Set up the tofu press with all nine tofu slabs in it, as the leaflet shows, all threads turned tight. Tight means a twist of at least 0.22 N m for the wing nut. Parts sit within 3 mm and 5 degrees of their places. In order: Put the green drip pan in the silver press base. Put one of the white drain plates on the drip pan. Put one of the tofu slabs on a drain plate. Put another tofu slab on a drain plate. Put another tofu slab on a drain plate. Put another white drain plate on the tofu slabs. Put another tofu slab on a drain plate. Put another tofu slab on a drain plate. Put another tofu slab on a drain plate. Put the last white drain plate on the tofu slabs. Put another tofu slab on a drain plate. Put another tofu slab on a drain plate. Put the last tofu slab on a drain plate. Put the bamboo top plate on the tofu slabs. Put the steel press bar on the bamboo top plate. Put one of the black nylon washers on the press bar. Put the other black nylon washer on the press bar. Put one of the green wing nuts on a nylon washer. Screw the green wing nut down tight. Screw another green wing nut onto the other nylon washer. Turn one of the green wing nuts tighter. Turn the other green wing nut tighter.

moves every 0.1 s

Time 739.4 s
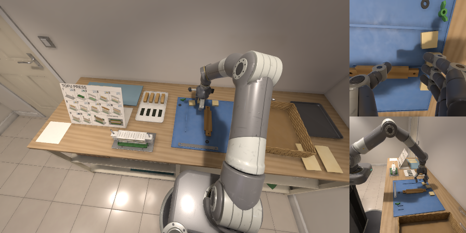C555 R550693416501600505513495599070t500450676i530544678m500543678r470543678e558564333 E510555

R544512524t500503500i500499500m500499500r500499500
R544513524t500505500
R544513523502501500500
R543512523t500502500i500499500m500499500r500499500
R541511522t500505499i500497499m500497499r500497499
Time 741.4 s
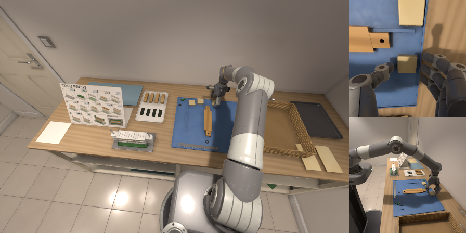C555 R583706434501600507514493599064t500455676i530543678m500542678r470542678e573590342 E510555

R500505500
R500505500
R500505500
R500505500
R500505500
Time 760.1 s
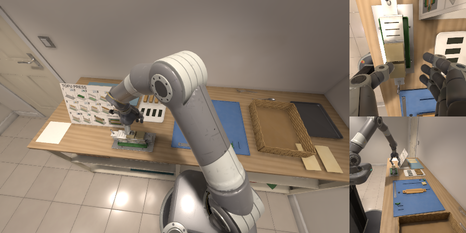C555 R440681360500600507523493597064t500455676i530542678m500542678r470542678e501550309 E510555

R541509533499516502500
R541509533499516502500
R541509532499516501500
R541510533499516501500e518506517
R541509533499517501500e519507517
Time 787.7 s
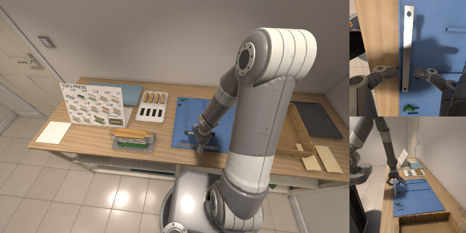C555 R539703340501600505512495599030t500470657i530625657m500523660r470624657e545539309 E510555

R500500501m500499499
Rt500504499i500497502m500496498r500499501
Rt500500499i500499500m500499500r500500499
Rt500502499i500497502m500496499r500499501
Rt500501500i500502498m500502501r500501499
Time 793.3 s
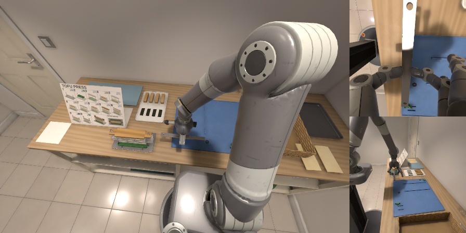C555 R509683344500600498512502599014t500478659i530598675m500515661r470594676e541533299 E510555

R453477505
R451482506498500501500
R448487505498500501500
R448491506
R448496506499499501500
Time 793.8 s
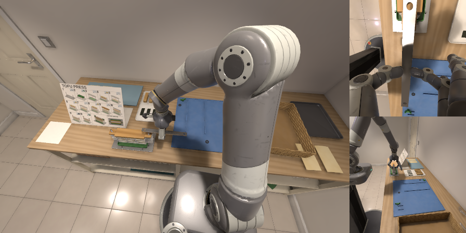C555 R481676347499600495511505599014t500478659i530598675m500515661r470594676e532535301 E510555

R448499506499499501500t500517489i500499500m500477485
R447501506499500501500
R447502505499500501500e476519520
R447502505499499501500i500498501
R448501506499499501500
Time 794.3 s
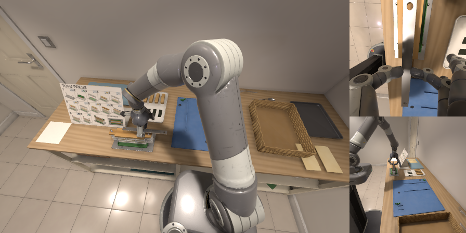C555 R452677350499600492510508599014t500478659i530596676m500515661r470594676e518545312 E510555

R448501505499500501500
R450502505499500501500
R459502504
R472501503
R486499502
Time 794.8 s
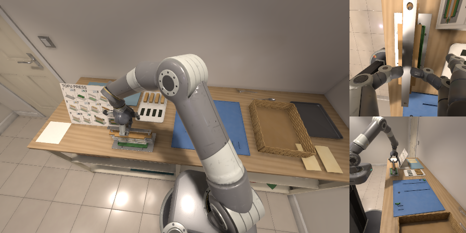C555 R430678352499600490510510599014t500479659i530595677m500515661r470594676e504556317 E510555

hold
hold
hold
R500499499
hold
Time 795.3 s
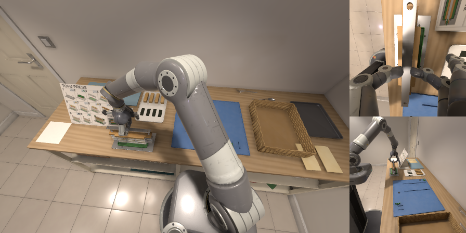C555 R430678352498600491510509599014t500479659i530595677m500515661r470594676e504556317 E510555

hold
R500499499
hold
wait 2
R501503499501500500500
R500507499502500499500
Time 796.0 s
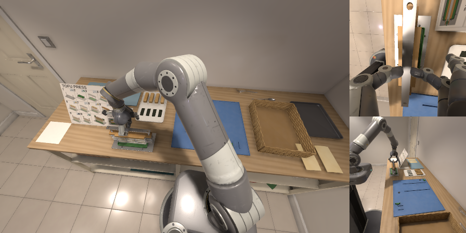C555 R430679352498600491510509599014t500479659i530595677m500515661r470594676e503556317 E510555

R500509499
R500508500501500499500
R501508500
R500508500501500500500
R500509500
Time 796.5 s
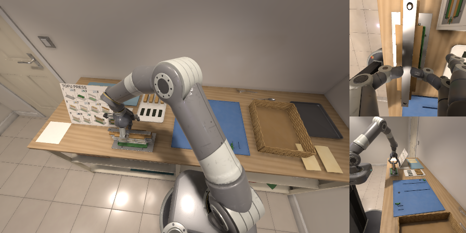C555 R430684352500600493510507599014t500479659i530595677m500515661r470594676e501558317 E510555

R500510500t500513492m500482490
R501507499t500505497m500494497
R501503499t500499500m500501500
R500500500t500497500m500502499
Rt500496500m500504499
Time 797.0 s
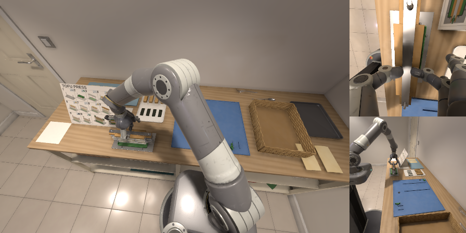C555 R430688352500600494510506599015t500478658i530595677m500516661r470594676e500560318 E510555

Rt500494500i500505497m500507500r500506497
Ri500517491m500508500r500517491
Ri500521488r500520489
Rt500499500i500520487r500516490
R501497500i500513489r500514490
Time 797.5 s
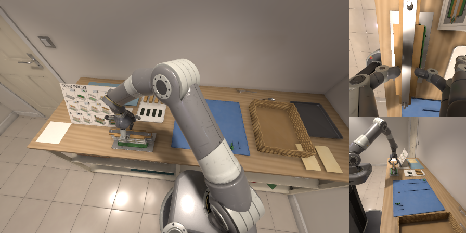C555 R430688352500600494510506599029t500473658i530615665m500525661r470613666e500560318 E510555

R501486500i500509492r500511492
R506476499i500505496r500508493
R523477499i500508493
R541483499i500505496r500502498
R550487500500500500500i500503497e534476492
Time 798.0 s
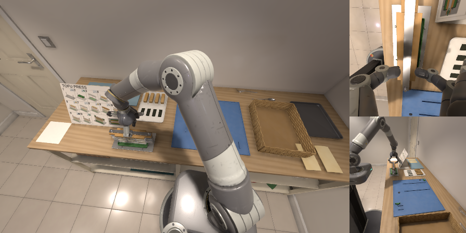C555 R439678351499600494510506599029t500473658i530624658m500525661r470620661e508551314 E510555

R550489499e534478490
R549490499e531480488
R547490499500500499500e527482486
R538492499
R525494499r500503497
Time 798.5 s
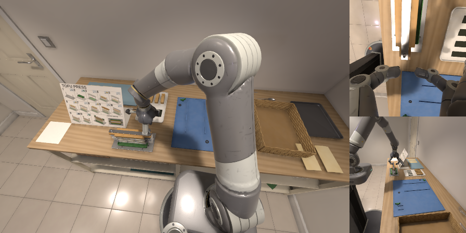C555 R464673351499600495510505599029t500473658i530624657m500525661r470622659e524540307 E510555

R512497500
hold
hold
hold
hold
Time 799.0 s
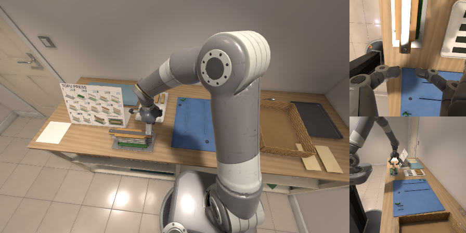C555 R468672351500600495510505599029t500473658i530624657m500525661r470622659e526539306 E510555

hold
R500500501
hold
R501500501
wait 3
Rt500497504i500498502m500503503r500502499
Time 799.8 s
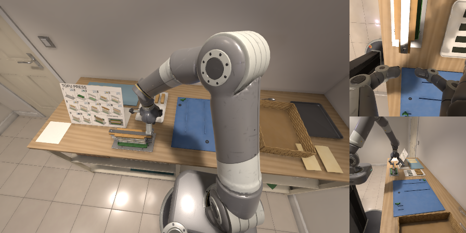C555 R468672351500600495510505599029t500473658i530624657m500525661r470622659e526539306 E510555

Rt500484514i500490508m500518513r500494504
Rt500459521i500478516m500542520r500481513
Rt500444515i500474517m500554515r500472517
Rt500450505i500475513m500547504r500474514
Rt500471498i500484508m500527498
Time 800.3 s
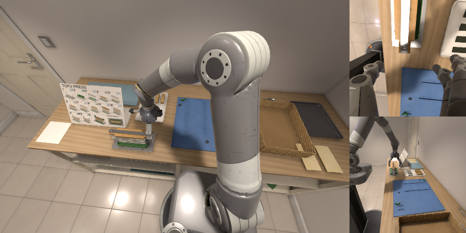C555 R468672351500600495510505599133t500422680i530599675m500578681r470598675e526539306 E510555

Rt500485496m500512497r500493503
Ri500497501
Rt500497499m500500499r500498501
R508502500t500507499i500490500m500491500r500489500
R520507499t500512500i500488500m500487500r500487500
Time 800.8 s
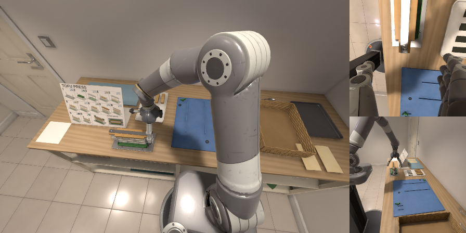C555 R469672351500600495510505599153t500409676i530588678m500587678r470588678e527539306 E510555

R534511499501500500500i500489500m500488500r500489500
R544514499t500509500i500489500m500489500r500489500
R549516499501501500500t500507500i500489500m500488500r500488500
R550517499501501500500t500507500i500489500m500488500r500488500
R549516499t500507499i500489500m500488500r500489500
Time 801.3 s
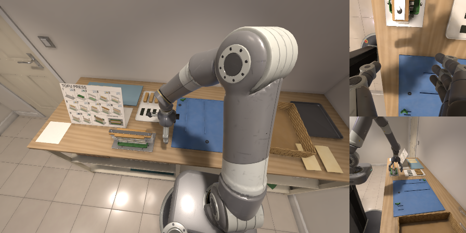C555 R492680351500600496510504599120t500424677i530569678m500567678r470568678e535536304 E510555

R549516499501500500500t500507499i500489500m500488500r500488500
R550516499t500508499i500489500m500488500r500488500
R550516499t500509500i500489500m500488500r500488500
R549516499501501499500t500510500i500489500m500488500r500488500
R549517499t500510500i500489500m500488500r500488500
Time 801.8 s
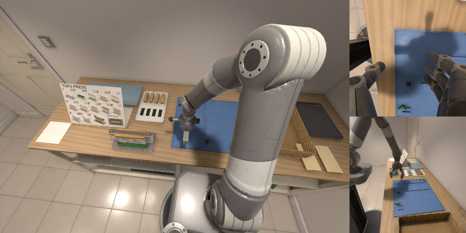C555 R519689350499600498511502599091t500435676i530553678m500550678r470551678e545537305 E510555

R549517498501500500500t500511500i500488500m500488500r500488500
R550516499501500500500t500511500i500488500m500488500r500488500e526505506
R550516499t500511500i500488500m500488500r500488500e526506506
R549516499501500499500t500511500i500488500m500488500r500488500e524507506
R542513499502500499500t500512500i500487500m500488500r500488500
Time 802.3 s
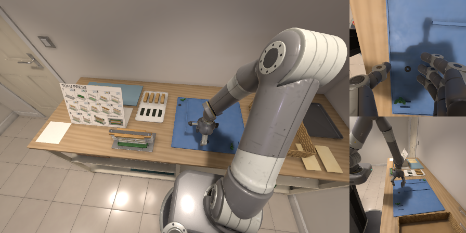C555 R547699350499600499511501599059t500450676i530536678m500532678r470533678e559540309 E510555

R531510499t500512500i500487500m500488500r500488500
R519506499t500512500i500487500m500488500r500488500
R507502500t500512500i500489500m500495500r500494500
Rt500513500i500494500m500495500r500494500
Rt500513500i500496500
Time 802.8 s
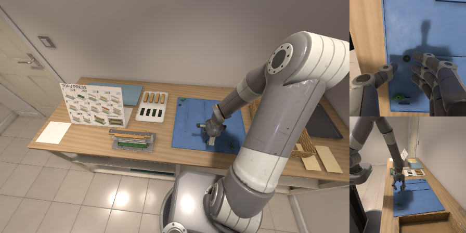C555 R556702349500600500511500599030t500466676i530519679m500519678r470520678e564542310 E510555

R500500500t500513500
Rt500502499i500498499m500498499r500498499
Rt500507497i500495498m500496498r500496498
R500503500t500502500i500499500m500499500r500499500
R500508500t500507498i500497499m500498499r500498499
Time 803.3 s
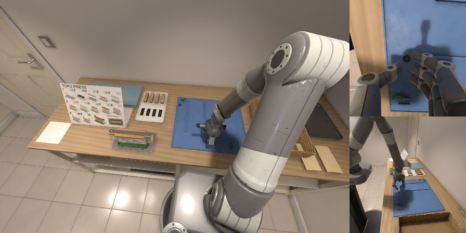C555 R556702349500600500511500599014t500478675i530515677m500515677r470515677e563542310 E510555

R500511500t500509498i500497499m500497499r500497499
R500511500t500502501i500502501m500502501r500502501
R500511500t500498501i500502501m500501501r500501501
R500511500t500500501i500501500m500500501r500500501
R500510500t500499501i500502500m500502500r500502500
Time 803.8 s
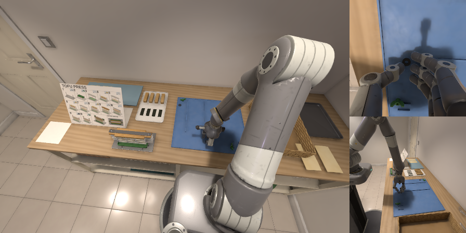C555 R556708349500600500511500599012t500481675i530516678m500516678r470516678e563546316 E510555

R500510500
R500509500m500502500r500502500
R500507499
R500504500
hold
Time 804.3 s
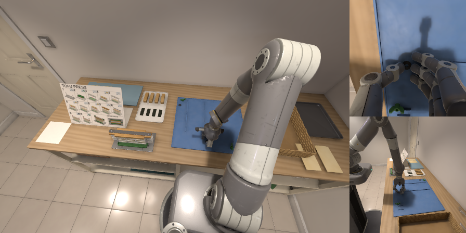C555 R556712349500600500511500599013t500481676i530517678m500517678r470517678e562549319 E510555

hold
Rt500504500i500495500m500496500r500496500
hold
Rt500505500m500496500r500496500
Rt500505500i500495500m500495500r500495500
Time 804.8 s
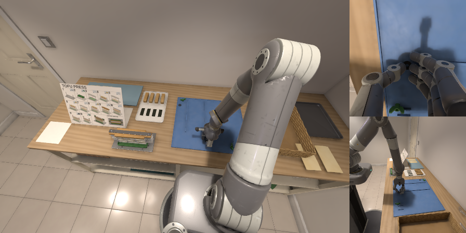C555 R556712349500600500511500599006t500484676i530513678m500514678r470513678e562549319 E510555

Ri500495500
Rt500505500i500495500m500495500r500495500
Rt500505500i500496500m500495500r500495500
Rt500501500i500499500m500499500r500499500
Rt500503498i500499499m500498498r500500499
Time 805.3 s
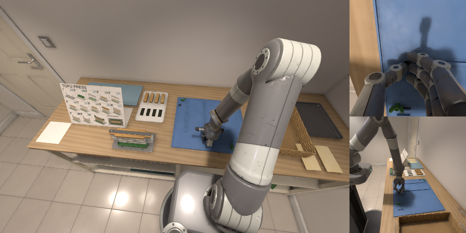C555 R556712350500600500511500599001t500487676i530507678m500511679r470508678e562549319 E510555

Rt500504497m500497498r500500499
Rt500504498
hold
hold
R499487500
R494474500
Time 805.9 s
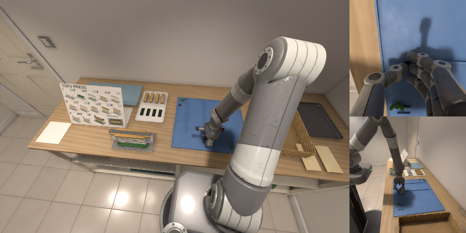C555 R555708349500600500511500599001t500488675i530507677m500512678r470508677e562548317 E510555

R477472500
R459478500
R450482502
R448483502
R449482501
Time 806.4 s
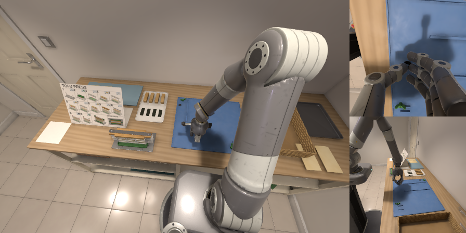C555 R532697350500600500511500599001t500488675i530507677m500512678r470508677e550540310 E510555

R449482501
R448483502
R449483501e483497495
R449482501
R450483502500499501500
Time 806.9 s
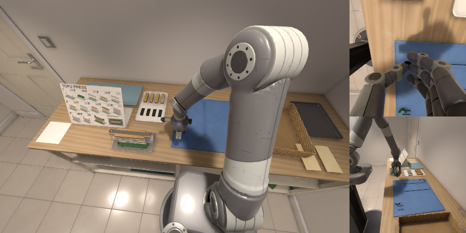C555 R504687351500600501511499599001t500488675i530507677m500512678r470508677e538537305 E510555

R449483502
R449483501
R449482501
R449483502
R449483502
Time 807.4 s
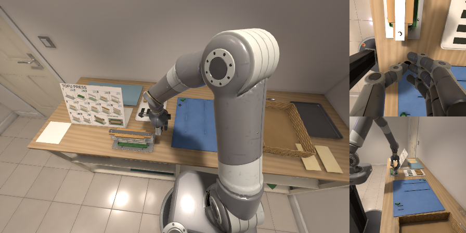C555 R476678352500600500510500599001t500488675i530507677m500512678r470508677e527537304 E510555

R451483501
R460486501
R472491501500499500500
R486495501
hold
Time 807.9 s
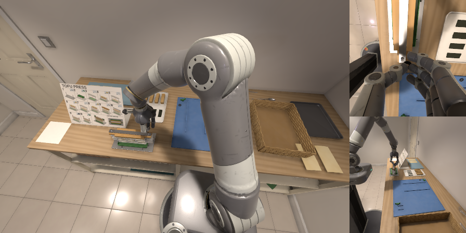C555 R460672352500600500510500600001t500488675i530507677m500512678r470508677e520540305 E510555

hold
hold
R499508494
R499515489
R499515491
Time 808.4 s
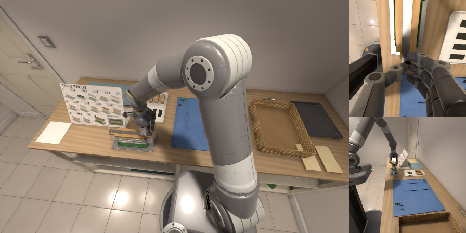C555 R459676349500600500510500600001t500488675i530507677m500512678r470508677e519540306 E510555

R500511495
R500509498
R500508499
hold
hold
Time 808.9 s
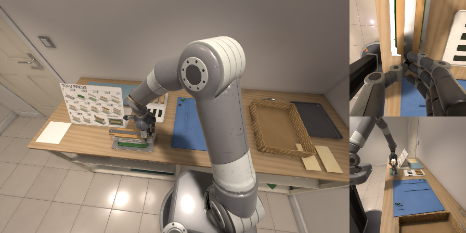C555 R459680348500600500510500600001t500488675i530507677m500512678r470508677e517542307 E510555

hold
Rt500502499i500501500m500497499r500501500
Rt500498500i500505501m500500499r500504501
Rt500494501i500509501m500504500r500508501
Rt500492501i500510501m500505500r500509501
Rr500506500
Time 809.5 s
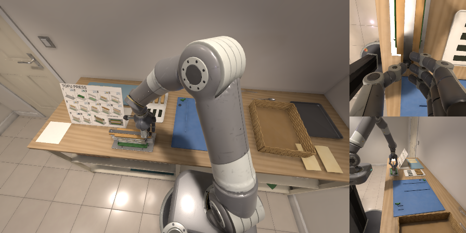C555 R459680348500600500510500600007t500484676i530514678m500515678r470514678e517542307 E510555

Rt500496500
Ri500501500
hold
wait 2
R501487501500501500500
R504477506500505500500
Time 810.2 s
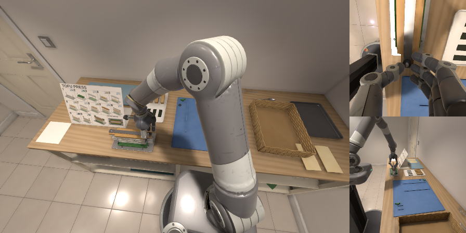C555 R459678348500600500510500599014t500481676i530517678m500517678r470517678e518541306 E510555

R513487520500517500500
R523505536500528500500
R527515544499534500500
R528516545500535500500e503515521
R528515543501535500500
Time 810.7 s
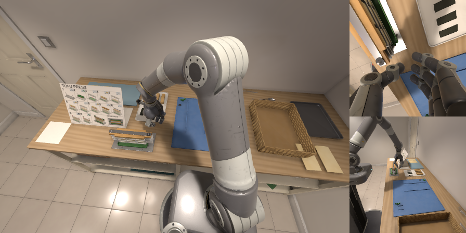C555 R471679367500600500557500582014t500481676i530517678m500517678r470517678e520544311 E510555

R528515543501535500500
R527515544501534500500
R527515544501534500500
R527515543501534500500
R527515543501534500500
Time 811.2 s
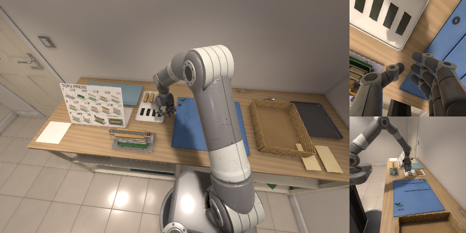C555 R486687391500600500596500529014t500481676i530517678m500517678r470517678e519555323 E510555

R527515543501535500500
R528515544501535500500
R528515543501534500500
R528515543501534500500
R527516543501534500500e506536523
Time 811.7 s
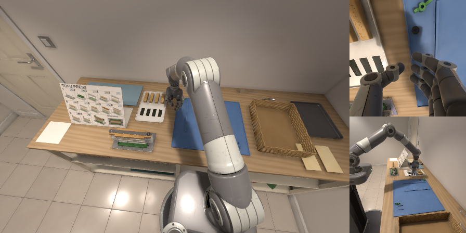C555 R501696415501600499593499463014t500481676i530517678m500517678r470517678e519571335 E510555

R526515542501533500500
R522512534501527500500
R515508524501519500500
R507504512501509500500
R503501504501502500500
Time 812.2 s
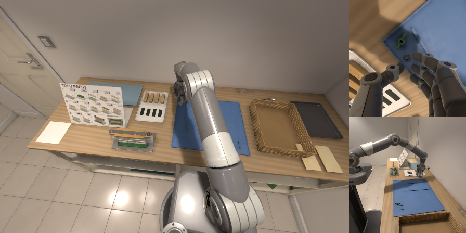C555 R511702430500600499569499428014t500481676i530517678m500517678r470517678e522587344 E510555

R500499500
hold
hold
R500500500
R500504500
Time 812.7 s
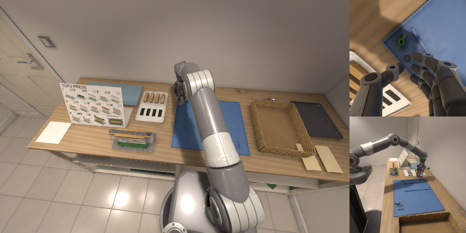C555 R511701431500600500569500428014t500481676i530517678m500517678r470517678e522587343 E510555

R501511500
R501516500
R501517499
R500515499
R500512500
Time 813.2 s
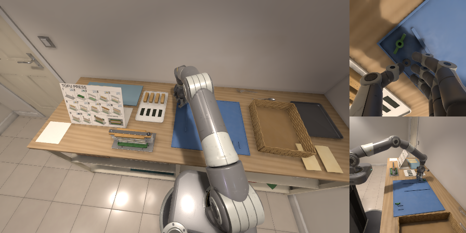C555 R511709430500600500569500428014t500481676i530517678m500517678r470517678e522591345 E510555

R500510500
R500507500
R500504500
hold
hold
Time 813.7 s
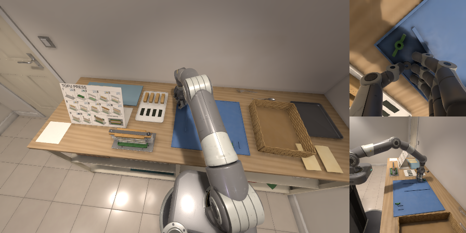C555 R511712431500600500569500428013t500481676i530517678m500517678r470517678e521594346 E510555

hold
Rt500504500i500495500m500494500r500496500
hold
Rt500504500i500495500r500496500
Rt500504500i500494500m500494500r500495500
Rt500504500i500495500m500494500
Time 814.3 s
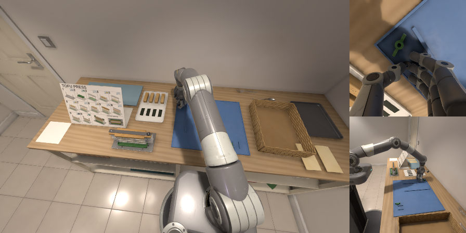C555 R511712431500600500569500428004t500485676i530512678m500512679r470513678e521594346 E510555

Rt500504500i500495499r500495500
Rt500499500i500499499m500498499r500499500
Rt500503498i500499499m500497498
Rt500504498i500499499m500497498r500500499
hold
Ri500499500
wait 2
R500488499
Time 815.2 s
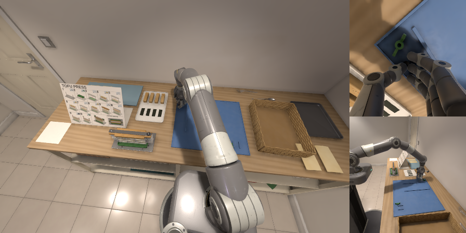C555 R511712431500600500569500428001t500486676i530507677m500510678r470509677e521594346 E510555

R496475497500499500500
R481473487500494500500
R466481475500489500500
R458486471500487500500
R458486470500486500500
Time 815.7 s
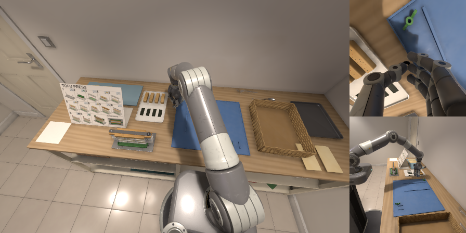C555 R499701422500600501578500438000t500486675i530507677m500510678r470509677e516580339 E510555

R459486470499486500500
R458487470499486499500
R457487471500486499500
R458487470500486500500
R459487470499486500500e489486486
